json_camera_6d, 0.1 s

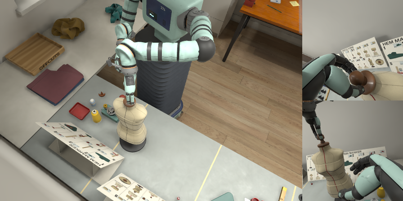R -123 -168 1118, 52 84 15, -75 54 -37, 50, tips 13 8 105, 17 71 105, 3 70 105. L -92 -14 928, -4 52 85, -19 -84 50, 34, tips 12 -16 104, 20 -63 105, 6 -62 105. Base. Camera 1263, 3 -53 -85
{"right": {"position": [-0.123, -0.168, 1.118], "rotation": [0.395, -0.078, -0.915, -0.755, 0.540, -0.372], "gripper": 0.050, "thumb": [0.013, 0.008, 0.105], "index": [0.017, 0.071, 0.105], "middle": [0.003, 0.070, 0.105]}, "left": {"position": [-0.092, -0.014, 0.928], "rotation": [-0.982, 0.142, -0.128, -0.188, -0.843, 0.504], "gripper": 0.034, "thumb": [0.012, -0.016, 0.104], "index": [0.020, -0.063, 0.105], "middle": [0.006, -0.062, 0.105]}, "base": [0.000, 0.000, 0.000]}

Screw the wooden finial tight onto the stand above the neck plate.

{"right": {"position": [-0.123, -0.168, 1.118], "rotation": [0.396, -0.079, -0.915, -0.755, 0.540, -0.373], "gripper": 0.050, "thumb": [0.013, 0.008, 0.105], "index": [0.018, 0.070, 0.105], "middle": [0.003, 0.070, 0.105]}, "left": {"position": [-0.093, -0.015, 0.927], "rotation": [-0.835, 0.451, -0.314, -0.549, -0.719, 0.426], "gripper": 0.034, "thumb": [0.012, -0.016, 0.104], "index": [0.020, -0.063, 0.105], "middle": [0.006, -0.062, 0.105]}, "base": [0.000, 0.000, 0.000]}
